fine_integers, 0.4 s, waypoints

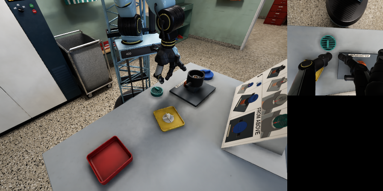R 519 59 100, -5 -1 -100, -41 91 1, 18, tips 0 -22 176, 30 125 156, 0 19 178, -30 125 157. Camera 1043 -196 505, -72 18 -67, 30 95 -6
51934,5858,9970,6413,-30195,-49,1756,0,-2156,17575,3035,12521,15641,0,1931,17821,-3034,12478,15696

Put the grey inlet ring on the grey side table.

56611,20993,15759,5997,-27639,-140,1614,0,-2184,17599,3034,12545,15678,0,1844,17798,-3034,12524,15729
